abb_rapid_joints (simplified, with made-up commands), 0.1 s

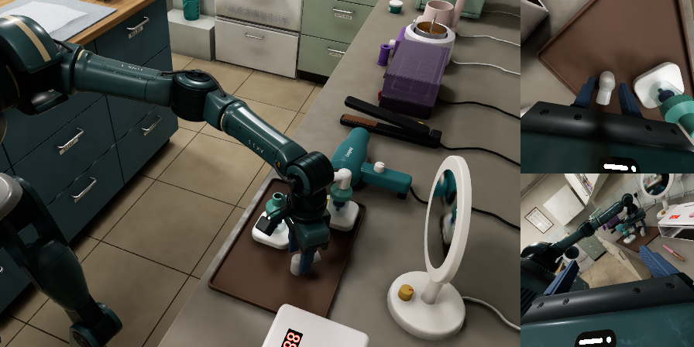R joints 24 20 6 116 -75 87 -17, 407 -120 260, 8 99 -7, 92 -10 -38, 110. L joints 78 36 -75 50 -103 89 -110, 604 349 48, 0 0 -100, -84 54 0, 42. Torso joints 419. Camera 881 -179 767, -44 61 -66, 80 60 3
T_ROB_R: MoveAbsJ [23.8,20.3,6.2,115.9,-75.0,86.9,-16.6], v10, fine, tool0;
T_ROB_R: g_MoveTo 110.0;
T_ROB_L: MoveAbsJ [77.7,36.0,-74.9,50.0,-102.6,89.5,-110.0], v10, fine, tool0;
T_ROB_L: g_MoveTo 42.2;
Set_torso [418.6];

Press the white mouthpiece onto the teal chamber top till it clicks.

T_ROB_L: MoveAbsJ [76.0,35.5,-75.1,49.0,-102.9,87.4,-110.5], v150, fine, tool0;
